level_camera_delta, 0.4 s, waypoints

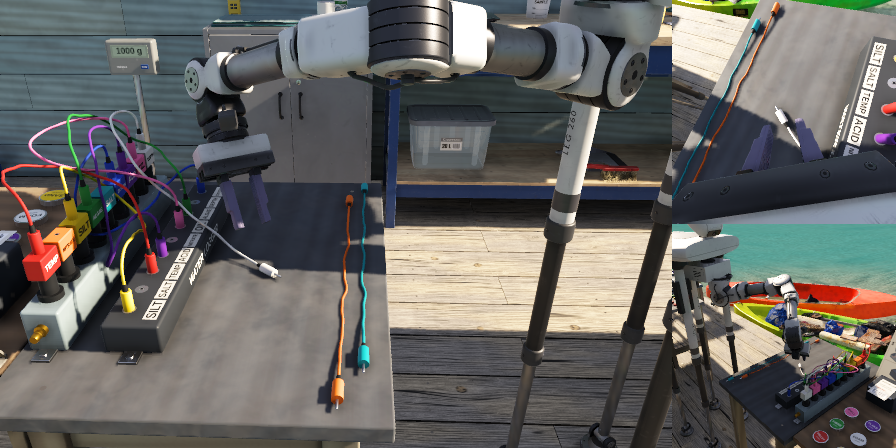R -133 395 780, 28 83 -49, -87 0 -49, 32. Base. Camera 479, 0 46 89, 100 1 0

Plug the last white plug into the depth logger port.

R499527488493505497500 B500500500
